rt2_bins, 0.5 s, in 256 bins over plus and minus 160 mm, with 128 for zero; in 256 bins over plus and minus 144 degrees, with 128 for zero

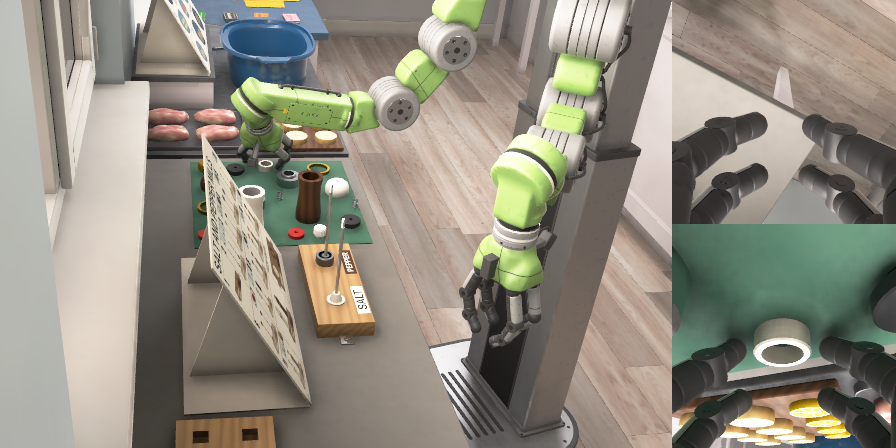R 438 -371 29, -31 -52 -80, 86 -52 0, 44, tips 18 -30 147, 18 30 147, -18 30 147, -18 -30 146. L 384 501 178, 0 0 -100, -26 97 0, 21, tips 18 18 147, 18 -18 147, -18 -18 146, -18 18 147. Base. Camera 994 1253 887, -36 -78 -51, -92 37 8

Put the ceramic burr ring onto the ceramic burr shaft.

0 128 128 128 128 128 128 197 128 133 127 128 123 128 128 124 127 128 132 127 128 128 128 128 128 128 212 128 128 128 128 128 128 128 128 128 128 128 128 128 128 128
